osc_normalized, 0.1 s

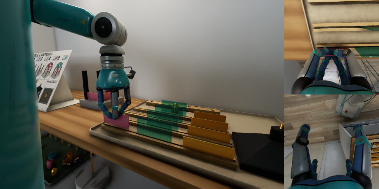R 354 -246 1050, 0 0 -100, 50 86 0, 126, tips 0 -73 123, 72 0 123, 0 72 123, -72 0 123. L 287 382 855, 0 0 -100, 92 -40 0, 3, tips 0 9 122, 9 0 122, 0 -8 123, -8 0 122. Base. Head 51 12. Camera 137 73 984, 61 76 -21, 78 -63 0

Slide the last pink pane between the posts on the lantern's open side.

[0.000, 0.000, 0.000, 0.000, 0.000, 0.000, -1.00, 0.000, 0.000, 0.000, 0.000, 0.000, 0.000, 0.000, 0.000, 0.000, 0.000, 0.000, 0.000, -0.049, 0.059, 0.088, 0.009, 0.008, -0.117, 1.00, 0.000, 0.000, 0.000, 0.000, 0.000, 0.000, 0.000, 0.000, 0.000, 0.000, 0.000, 0.000, 0.000, 0.000, 0.000, 0.000, 0.000]
